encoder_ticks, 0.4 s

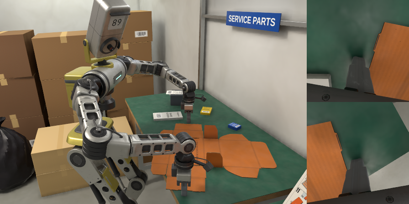R joints 64 60 -78 90 -103 80 27, 455 -343 812, 0 0 -100, 5 -100 0, 0. L joints 65 55 -82 103 -106 81 52, 424 255 812, 0 0 -100, 6 -100 0, 0. Torso joints 391. Base. Camera 522 -1091 1469, -20 91 -37, 98 21 -4
2776,2728,1165,3075,878,2957,2357,0,2793,2675,1115,3221,837,2971,2636,0,391,0,0,2048

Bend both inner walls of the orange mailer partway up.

2786,2714,1145,3085,877,2951,2383,0,2802,2650,1098,3217,835,2968,2658,0,391,0,0,2048
